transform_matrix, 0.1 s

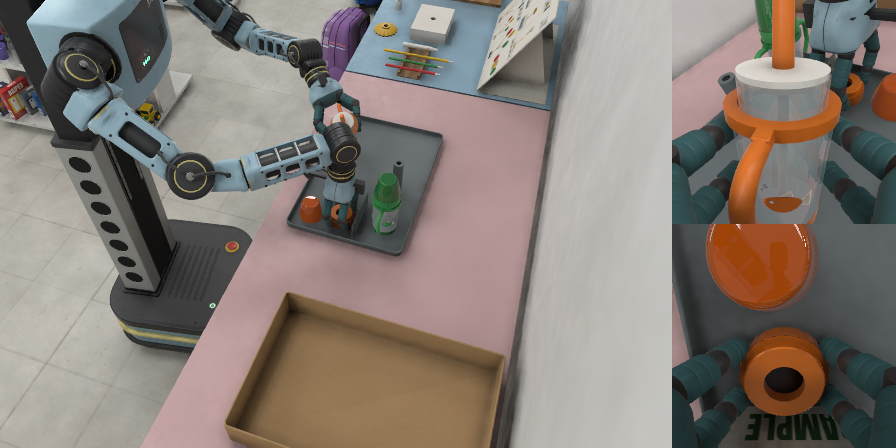R 572 -176 22, 0 0 -100, 19 98 0, 45, tips 19 -30 131, 19 31 131, -19 31 131, -19 -30 131. L 553 1 122, 55 -71 -45, -84 -49 -25, 51, tips 19 33 131, 19 -35 131, -19 -33 131, -19 32 131. Base. Camera 707 -1052 1060, -11 63 -77, 99 15 -1
right matrix: -0.981 0.193 -0.003 0.572 0.193 0.981 -0.003 -0.176 0.002 -0.004 -1.000 0.022; gripper: 0.045; thumb: 0.019 -0.030 0.131; index: 0.019 0.031 0.131; middle: -0.019 0.031 0.131; ring: -0.019 -0.030 0.131
left matrix: 0.041 -0.837 0.546 0.553 -0.516 -0.485 -0.706 0.001 0.856 -0.253 -0.452 0.122; gripper: 0.051; thumb: 0.019 0.033 0.131; index: 0.019 -0.035 0.131; middle: -0.019 -0.033 0.131; ring: -0.019 0.032 0.131
base: 0.000 0.000 0.000

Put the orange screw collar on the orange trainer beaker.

right matrix: -0.981 0.193 -0.002 0.572 0.193 0.981 -0.003 -0.176 0.002 -0.004 -1.000 0.031; gripper: 0.027; thumb: 0.019 -0.017 0.127; index: 0.019 0.010 0.125; middle: -0.019 0.010 0.125; ring: -0.019 -0.010 0.125
left matrix: 0.040 -0.837 0.546 0.553 -0.516 -0.485 -0.706 0.001 0.856 -0.253 -0.452 0.122; gripper: 0.036; thumb: 0.019 0.003 0.122; index: 0.019 0.012 0.110; middle: -0.019 0.012 0.109; ring: -0.019 -0.012 0.111
